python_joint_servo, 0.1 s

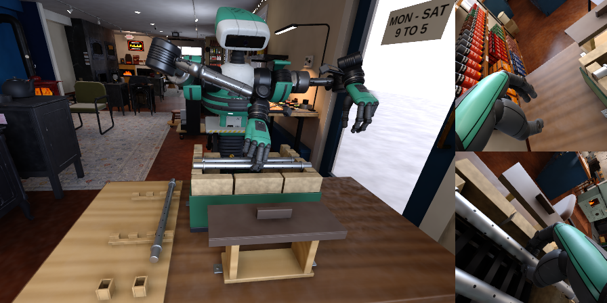R joints 115 17 -111 103 -115 79 -93, 503 1 173, -1 -20 -98, 100 2 -1, 16, tips 16 32 123, 24 63 125, 7 63 124, -10 43 55, -22 41 51. L joints 132 88 -109 125 77 -74 41, 456 325 286, 0 -1 -100, -100 -4 0, 38, tips 15 -20 124, 24 -73 125, 7 -73 125, -10 -40 66, -22 -39 60. Torso joints 245. Base. Camera 1072 -157 455, -92 12 -38, 11 99 4
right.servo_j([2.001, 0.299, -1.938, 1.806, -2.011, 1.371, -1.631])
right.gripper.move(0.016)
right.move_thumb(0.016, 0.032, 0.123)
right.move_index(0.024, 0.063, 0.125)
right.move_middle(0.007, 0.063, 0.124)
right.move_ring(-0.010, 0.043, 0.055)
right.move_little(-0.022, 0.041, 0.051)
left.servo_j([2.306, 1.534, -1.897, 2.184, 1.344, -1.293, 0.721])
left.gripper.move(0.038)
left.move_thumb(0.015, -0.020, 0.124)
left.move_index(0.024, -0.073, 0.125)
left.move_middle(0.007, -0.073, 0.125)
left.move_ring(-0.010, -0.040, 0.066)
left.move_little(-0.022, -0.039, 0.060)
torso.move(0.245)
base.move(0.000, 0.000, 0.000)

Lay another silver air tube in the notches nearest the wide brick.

right.servo_j([1.985, 0.294, -1.951, 1.803, -2.030, 1.361, -1.618])
right.gripper.move(0.002)
right.move_thumb(0.017, 0.046, 0.119)
right.move_index(0.023, 0.056, 0.122)
right.move_middle(0.006, 0.056, 0.122)
right.move_ring(-0.010, 0.043, 0.056)
right.move_little(-0.021, 0.041, 0.051)
left.servo_j([2.307, 1.535, -1.897, 2.185, 1.344, -1.293, 0.720])
left.move_little(-0.021, -0.039, 0.060)
base.move(0.000, 0.000, -0.001)
